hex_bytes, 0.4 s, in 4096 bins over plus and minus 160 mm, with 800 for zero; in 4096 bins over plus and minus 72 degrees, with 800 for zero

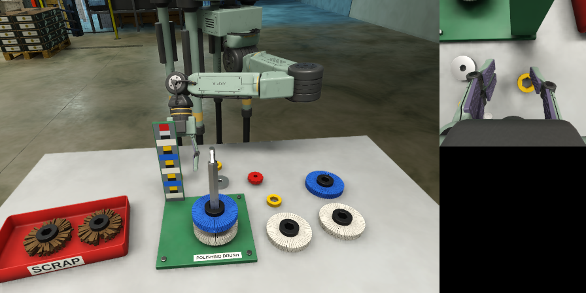R -122 497 671, 2 86 -50, -100 0 -4, 58. Base. Camera 563, -1 54 84, 100 3 0

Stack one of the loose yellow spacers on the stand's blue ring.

7B683C7CF7FA80080C842800800800
